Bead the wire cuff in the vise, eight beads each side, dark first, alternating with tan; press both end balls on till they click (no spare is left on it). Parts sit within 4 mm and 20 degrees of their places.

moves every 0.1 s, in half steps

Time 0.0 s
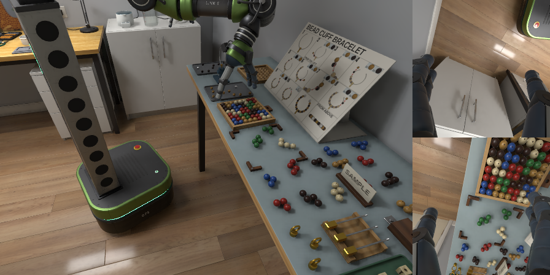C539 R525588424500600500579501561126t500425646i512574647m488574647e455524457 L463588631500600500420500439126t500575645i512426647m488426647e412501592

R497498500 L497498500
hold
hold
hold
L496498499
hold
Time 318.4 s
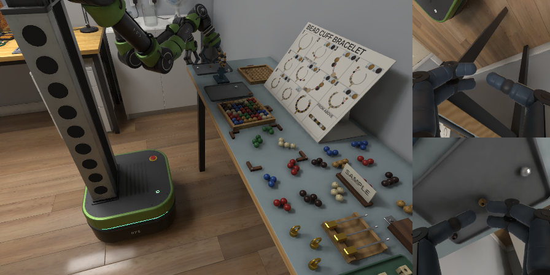C539 R507618553500600500403500525012t500485629i512515630m488514630e451587484 L481639592513587452552535578013t500515630i512485631m488486631e405607547

hold
hold
hold
R497504497
R496508499
R496516499
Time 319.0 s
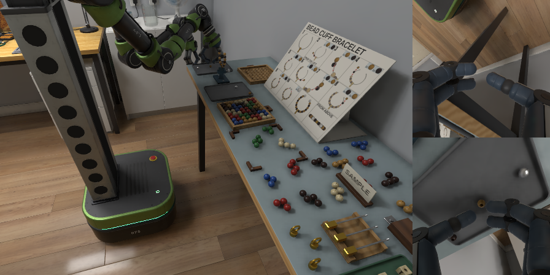C539 R506618553498600500403498525012t500485629i512515630m488514630e451587483 L481639592513587452552535578013t500515630i512485631m488486631e405607547

R496520499
R497522500
R499518499
R499512499
R499508499
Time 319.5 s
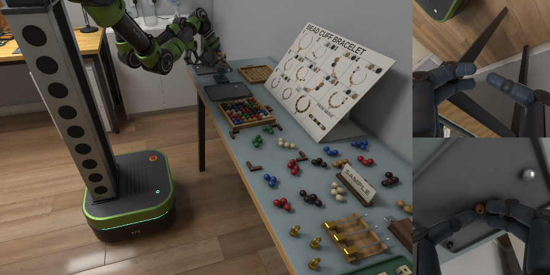C539 R506622553498600500403498525012t500485629i512515630m488514630e451588483 L481639592513587452552535578013t500515630i512485631m488486631e405607547

hold
hold
hold
Rt500503501i500496500m500496500
Rt500504500i500495500m500495500
Rt500504500i500495500
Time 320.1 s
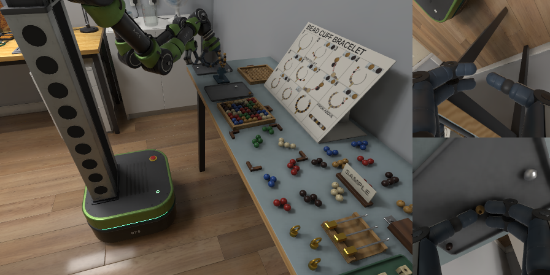C539 R506623553499600500403499525007t500487629i512512631m488511630e451588483 L481639592513587452552535578013t500515630i512485631m488486631e405607547

Rt500505500i500495500m500495500
Rt500499500i500500499m500495500
Ri500501499m500495500
Rt500501500i500499499m500501500
hold
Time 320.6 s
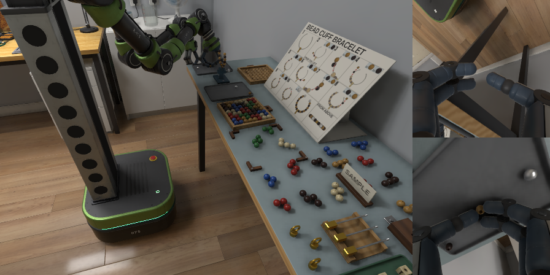C539 R506623553498600500403498525003t500488629i512511630m488505630e451588483 L481639592513587452552535578013t500515630i512485631m488486631e405607547

Ri500498500
Rt500501500
hold
R499498496
R499494496
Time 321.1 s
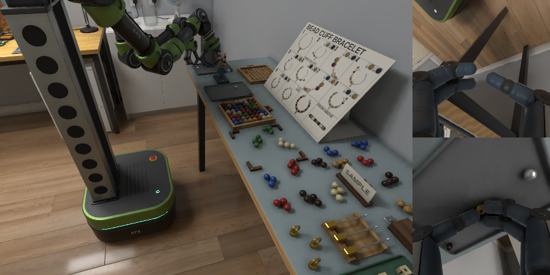C539 R506623553498600500403498525003t500489629i512511631m488508631e451588483 L481639592513587452552535578013t500515630i512485631m488486631e405607547

R500490497
R499484499
R499480499
R499480499
hold
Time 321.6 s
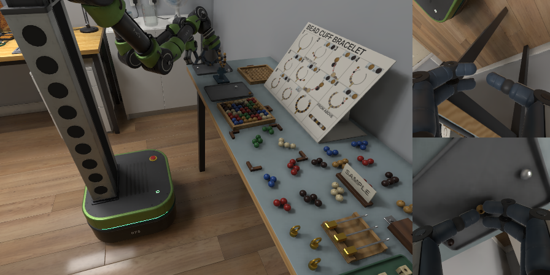C539 R506620553498600500403498525003t500489629i512511631m488508631e451587483 L481639592513587452552535578013t500515630i512485631m488486631e405607547

hold
hold
hold
R499494499 L497496497
R499488499e501488501 L497488497e501490501
R499474499e501476501 L499476499e501478501
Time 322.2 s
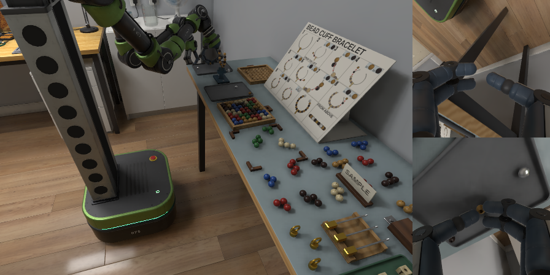C539 R506619553498600500403498525003t500489629i512511631m488508631e451587483 L481638592513587452552535578013t500515630i512485631m488486631e405607547

R499460496e500462500 L499460499e501462501
R499448496e501450501 L500446497e503452503
R499436496e503444503 L500434497e503446503
R499434499e503442503 L500432497e504444504
R499436499e503442503 L499438499e503444503
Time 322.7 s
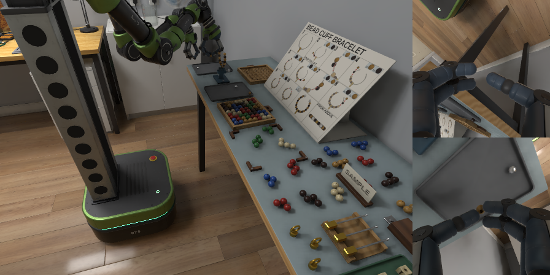C539 R506608553498600500403498525003t500489630i512511631m488508631e451578483 L481627592513587452552535578013t500515630i512485631m488486631e405598547

R499440499e501442501 L499442499e501444501
R499442499e501442501 L499442499e501444501
R497442497e501442501 L499442499e501444501
R499444496e501444501 L499444499e501444501
R499444496e501444501 L497444497e501444501
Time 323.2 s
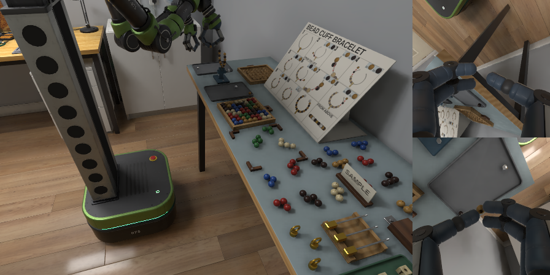C539 R506596553498600500403498525003t500489629i512511631m488508631e451566484 L481615592513587452552535578013t500515630i512485631m488486631e405587547

R500444497e501444501 L497442497e501444501
R499446499e501444501 L499444496e500444500
R499442499e501442501 L500442497e501444501
R499444499e501442501 L500444497e501444501
R497442497e501442501 L499442499e501444501
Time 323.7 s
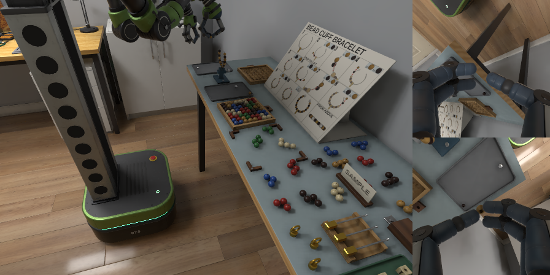C539 R506585553498600500403498525003t500489630i512511631m488508631e451555484 L481604592513587452552535578013t500515630i512485631m488486631e405576547

R499444496e501444501 L499444499e501444501
R499444496e501444501 L499444499e501444501
R500444497e501444501 L499444499e501444501
R499450499e501444501 L499450499e500444500
R499460499e501448499 L499460499e499448499
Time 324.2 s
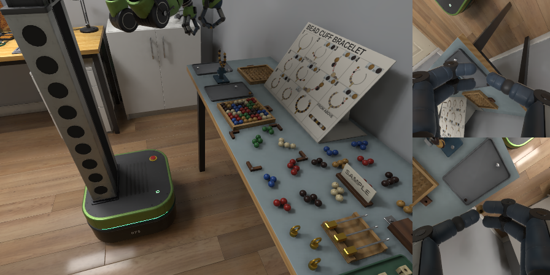C539 R506574553498600500403498525003t500489629i512511631m488508631e451544483 L481594592513587452552535578013t500515630i512485631m488486631e405565547

R497474497e501464499 L499474496e499464499
hold
hold
L499496499
hold
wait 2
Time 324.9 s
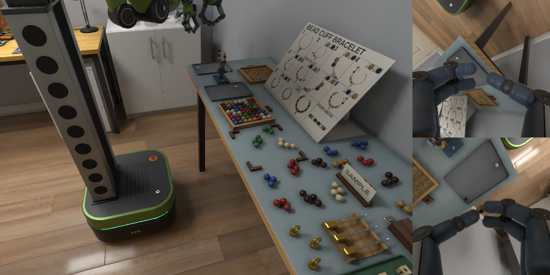C539 R506572553498600500403498525003t500489629i512511631m488508631e451540483 L481592592513587452552535578013t500515630i512485631m488486631e405560547

R500492497
R500486494503500500500
R506482486508500503500
R508482475514502506500
R514482460521502510500
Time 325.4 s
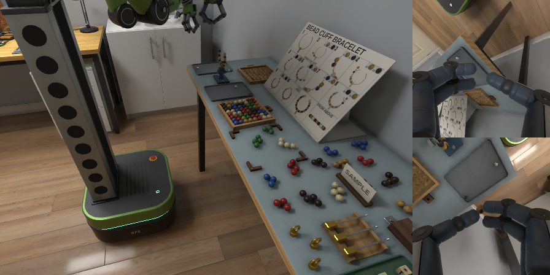C539 R507570551497600505403496525003t500489629i512511631m488508631e452541481 L481591592513587452552535578013t500515630i512485631m488486631e405560547

R518482448528502514500
R524484436535502516500
R527484431540502517500
R527484428541502518500
R527488428541502518500
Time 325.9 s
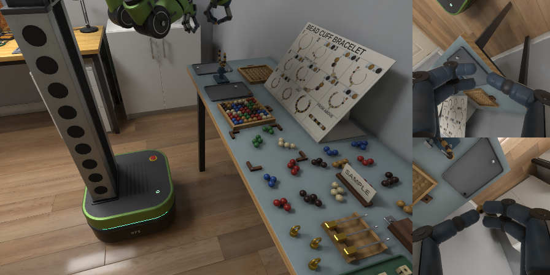C539 R512567539486594530405478523003t500489630i512511631m488508631e454548468 L481591592513587452552535578013t500515630i512485631m488486631e405560547

R523500432540502517500
R520516435541502516500
R517530441541502516500
R514540443540502514500
R511544449537504514500
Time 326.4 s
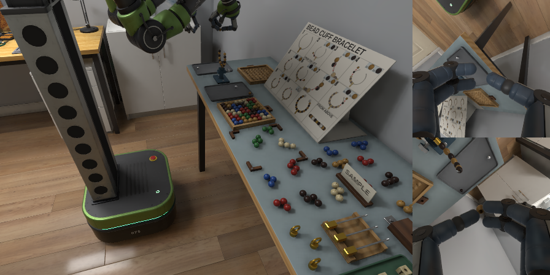C539 R516571528476581554409462516003t500489630i512511631m488508631e451554453 L481591592513587452552535578013t500515630i512485631m488486631e405560547

R510546453533504513500
R508544460531502511500
R508542466527502510500
R506536472523502508500
R506532475518502507500
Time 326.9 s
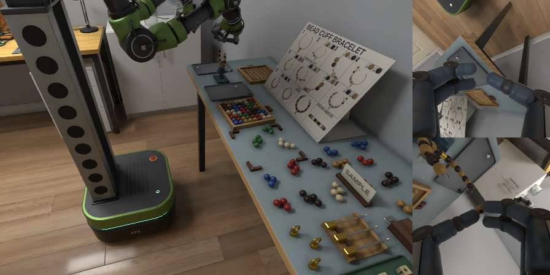C539 R517580521471566569412453509003t500489630i512511631m488508631e446558443 L481591592513587452552535578013t500515630i512485631m488486631e405560547

R503526480517502506500
R501522484513502504500
R499516490508502503500
R499512496506500503500
hold
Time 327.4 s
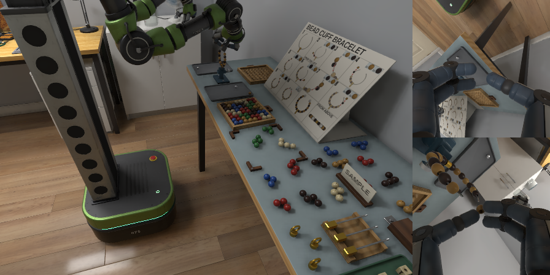C539 R518584519470560574414450506003t500489630i512511631m488508631e444558440 L481591592513587452552535578013t500515630i512485631m488486631e405560547

hold
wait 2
R499500499
R497502500
R496504504
R496506507
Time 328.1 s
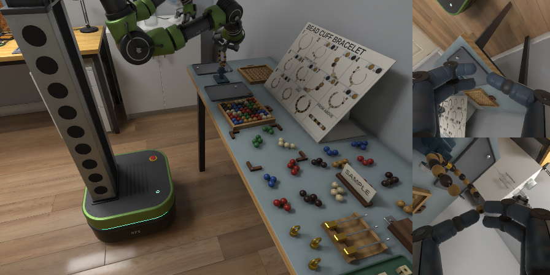C539 R518585519470560574414449506003t500489630i512511631m488508631e444558440 L481591592513587452552535578013t500515630i512485631m488486631e405560547

R497506508
R497506508
R496506507
R494506508
R494506508
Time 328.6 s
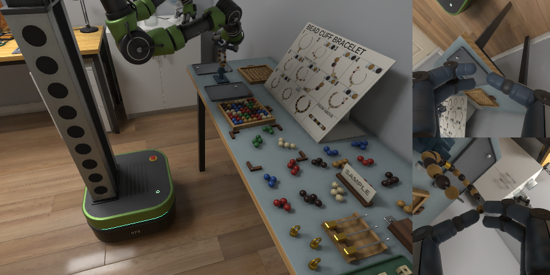C539 R517586521470560574414449506003t500489630i512511631m488508631e444558441 L481591592513587452552535578013t500515630i512485631m488486631e405560547

R494506508
R496506507
R496506507
R497506508
R497508508
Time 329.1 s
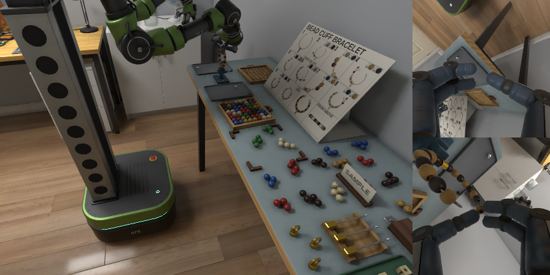C539 R517588523470560574414449506003t500489630i512511631m488508631e444558441 L481591592513587452552535578013t500515630i512485631m488486631e405560547

R496508507
R496508504
R497504503
hold
hold
hold
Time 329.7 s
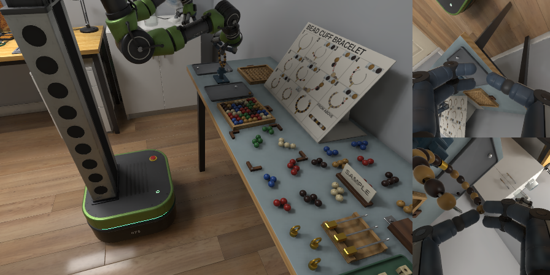C539 R516589525470560574414449506003t500489629i512511631m488508631e444558441 L481591592513587452552535578013t500515630i512485631m488486631e405560547

hold
Ri500499500
Rt500499500i500501500m500501500
Rt500497500i500502500m500503500
Rt500496500i500504500m500504500
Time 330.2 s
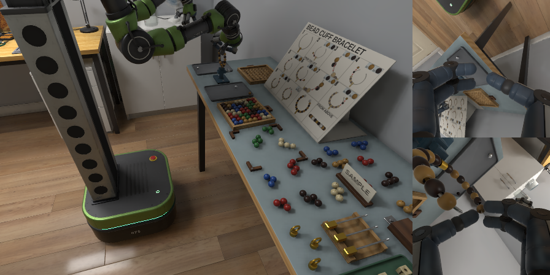C539 R516589525470560574414449506006t500488630i512512631m488510631e444558441 L481591592513587452552535578013t500515630i512485631m488486631e405560547

Rt500495500i500505500m500506500
Rt500497500i500503500
hold
hold
R499494493
R501490487
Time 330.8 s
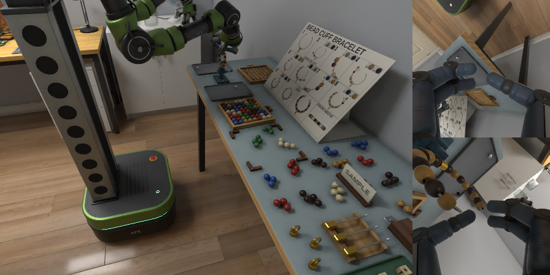C539 R516589525470560574414449506014t500484630i512515631m488515631e444558441 L481591592513587452552535578013t500515630i512485631m488486631e405560547

R506478475
R508468463497498497500
R516452448492496494500
R521442436483492489500
R524442425475488483500
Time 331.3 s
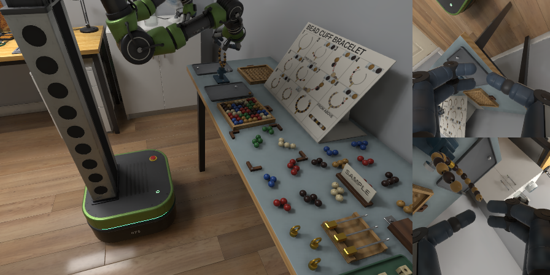C539 R519582517470563571413452506014t500484630i512515631m488515631e445558440 L481591592513587452552535578013t500515630i512485631m488486631e405560547

R523456415469484480500
R518484411465482479500
R514514412463482477500
R511546415462480476500
R511568421462480476500
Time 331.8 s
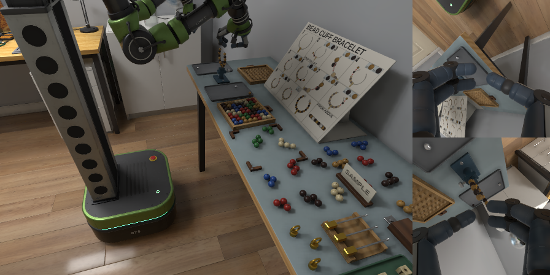C539 R523580499474582551406467505014t500484630i512515631m488515631e446558440 L481591592513587452552535578013t500515630i512485631m488486631e405560547

R520584432462480476500
R524592448462482476500
R528592472463482475500
R527592493463482475500
R524586510466484477500
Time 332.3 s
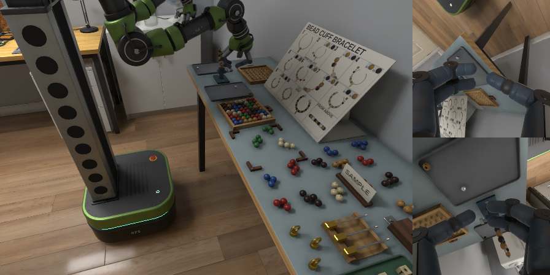C539 R528599489484596525401484499014t500484630i512515631m488515631e443559439 L481591592513587452552535578013t500515630i512485631m488486631e405560547

R520578520469486477500
R517568525473488482500
R513560527477490483500
R510550524482492487500
R507542518486494489500
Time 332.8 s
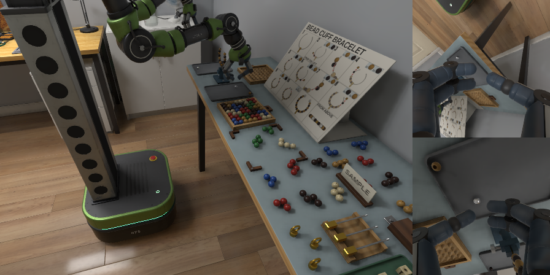C539 R532613494494600505400495492014t500484630i512515631m488515631e445558443 L481591592513587452552535578013t500515630i512485631m488486631e405560547

R504530513490496493500
R503520508494498494500
hold
R499504501499500499500
hold
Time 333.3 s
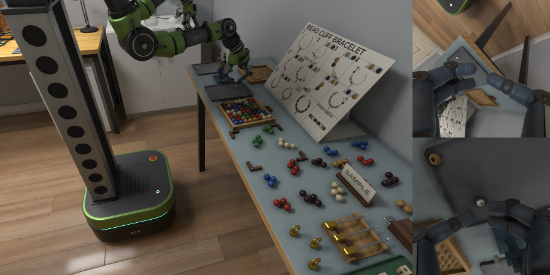C539 R533617496498600500400498490014t500484630i512515631m488515631e446557445 L481591592513587452552535578013t500515630i512485631m488486631e405560547

R499500499
hold
hold
R499502499
R499508499
R499516499
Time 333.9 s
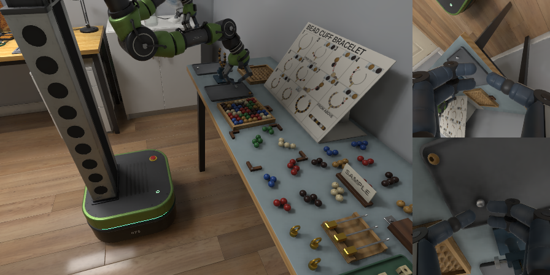C539 R533618496498600500400498490014t500484630i512515631m488515631e446557445 L481591592513587452552535578013t500515630i512485631m488486631e405560547

R499520499
R497522497
R497518497
R499514499
R499508499
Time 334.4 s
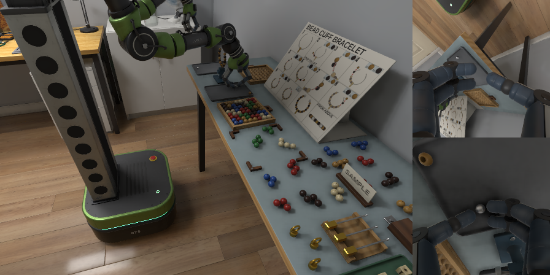C539 R533622496498600500401498490014t500484630i512515631m488515631e446557445 L481591592513587452552535578013t500515630i512485631m488486631e405560547

hold
R499500499
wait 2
Rt500505500i500494500m500495500
hold
Rt500505500m500495500
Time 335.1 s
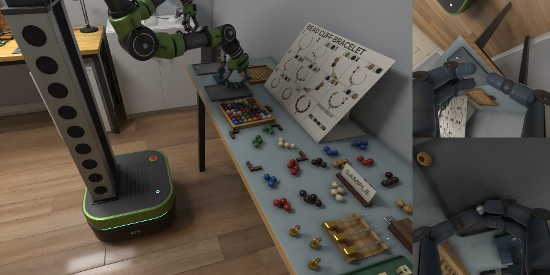C539 R533623496498600500400498490006t500488630i512511631m488511631e446557445 L481591592513587452552535578013t500515630i512485631m488486631e405560547

Rt500505500i500494499m500495500
Rt500500499i500499499m500495500
Rt500499500m500495500
Rt500502498i500497498m500500499
hold
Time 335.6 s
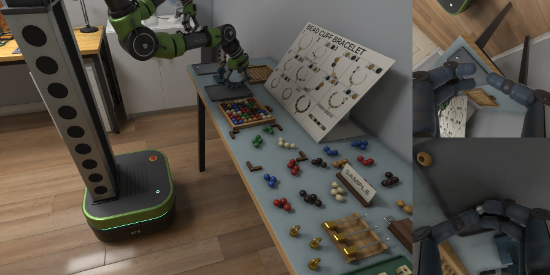C539 R533623496498600500400498490003t500489629i512511631m488506630e446557445 L481591592513587452552535578013t500515630i512485631m488486631e405560547

hold
Rt500502500
hold
hold
R499498499
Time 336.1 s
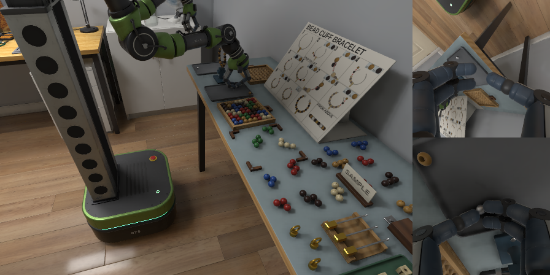C539 R533623496498600500400498490003t500489630i512511631m488508630e446557445 L481591592513587452552535578013t500515630i512485631m488486631e405560547

R499496499
R499492499
R499486499
R499482499
R499482499
